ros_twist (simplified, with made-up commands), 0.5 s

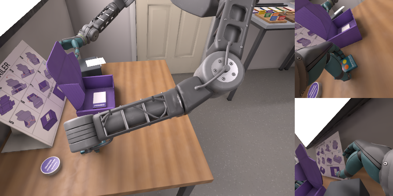R 602 -81 852, 18 93 -33, 96 -9 25, 59, tips 15 10 125, 21 84 126, 4 84 126, -12 85 122. L 554 353 745, 0 -1 -100, -13 99 -1, 59, tips 15 -9 124, 21 -83 125, 4 -83 125, -12 -82 121. Base. Camera 501 725 1275, -26 -67 -69, -94 34 2

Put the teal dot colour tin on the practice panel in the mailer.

right_twist: {linear: {x: 0.000, y: 0.000, z: 0.000}, angular: {x: 0.00, y: 0.00, z: 0.00}}
right_gripper: {position: 0.059}
right_thumb: {thumb_x: 0.000, thumb_y: 0.000, thumb_z: 0.000}
right_index: {index_x: 0.000, index_y: 0.000, index_z: 0.000}
right_middle: {middle_x: 0.000, middle_y: 0.000, middle_z: 0.000}
right_ring: {ring_x: 0.000, ring_y: 0.000, ring_z: 0.000}
left_twist: {linear: {x: 0.000, y: 0.000, z: 0.000}, angular: {x: 0.00, y: 0.00, z: 0.00}}
left_gripper: {position: 0.045}
left_thumb: {thumb_x: 0.000, thumb_y: -0.001, thumb_z: 0.000}
left_index: {index_x: 0.000, index_y: 0.014, index_z: 0.000}
left_middle: {middle_x: 0.000, middle_y: 0.015, middle_z: 0.000}
left_ring: {ring_x: 0.000, ring_y: 0.015, ring_z: 0.000}
cmd_vel: {linear: {x: 0.000, y: 0.000}, angular: {z: 0.000}}
